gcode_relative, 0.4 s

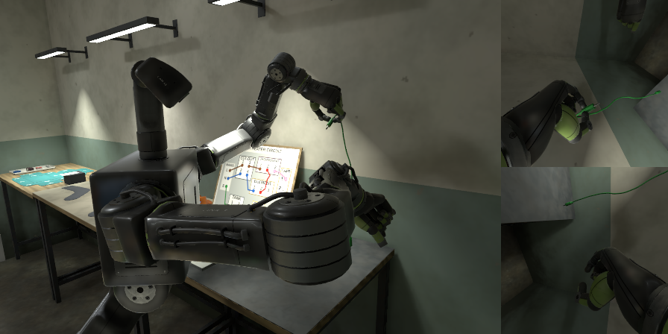R 541 -60 235, 61 -22 -76, 35 94 0, 12, tips 17 28 106, 17 66 108, 6 43 74, -10 40 67, -21 39 59. L 496 239 478, 45 46 -76, -71 71 1, 0, tips 18 -35 106, 19 -56 108, 7 -45 63, -10 -43 56, -22 -41 51. Base. Camera 238 -755 564, 1 98 -21, 100 -1 -4

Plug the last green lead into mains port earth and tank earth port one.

T1 G91 G1 X0.0 Y0.0 Z0.0 A0.0 B0.0 C0.0 S12.6
T2 G91 G1 X-26.7 Y-35.4 Z13.8 A-0.1 B0.2 C-11.2 S0.0
